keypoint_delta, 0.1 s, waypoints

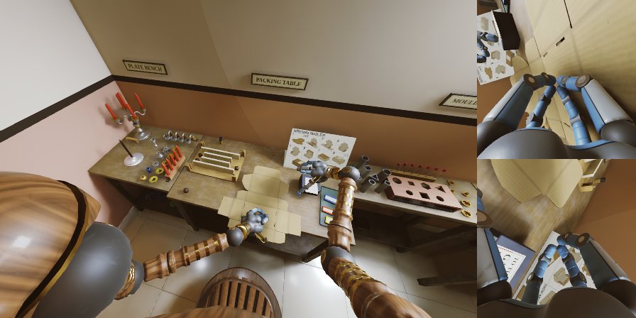R 400 815 622, -51 64 58, 30 -50 81, 146, tips 0 -151 153, 15 0 179, 0 15 179, -15 0 179. L 144 949 378, 58 58 57, 21 58 -79, 9, tips 0 14 179, 15 0 179, 0 -15 179, -13 0 178. Base. Camera 1755, 0 75 66, 100 0 0

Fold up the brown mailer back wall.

R490547556496492511488483497t500502501i500500501m500500499r500500500 L497512503505508487499489512t500516506i499500500m500500500r473503509 B500500500
